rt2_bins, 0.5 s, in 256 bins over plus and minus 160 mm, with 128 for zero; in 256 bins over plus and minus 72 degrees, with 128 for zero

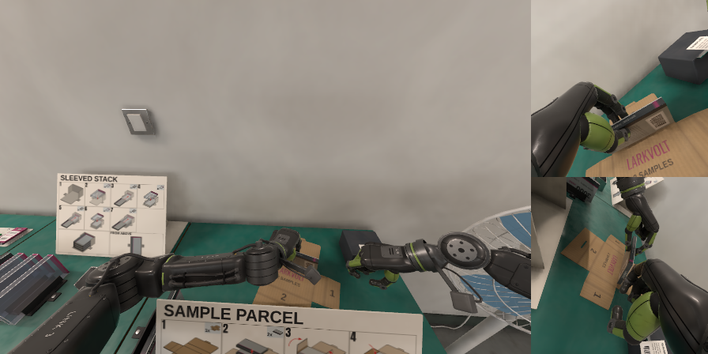R 389 -253 111, 6 13 -99, 40 91 14, 11, tips 17 29 107, 18 65 108, 6 44 74, -10 40 66, -22 39 60. L 478 -81 97, 26 -23 -94, -88 34 -33, 8, tips 15 -35 124, 24 -57 125, 6 -57 125, -10 -42 56, -22 -42 51. Base. Camera 113 -1 587, 86 2 -51, 2 -100 0

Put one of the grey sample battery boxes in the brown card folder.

0 128 129 128 128 128 128 227 128 128 128 128 128 128 128 128 128 128 128 128 128 128 128 128 128 127 128 128 128 255 128 128 128 128 128 128 128 128 128 128 128 128 128 128 128 128 128 128
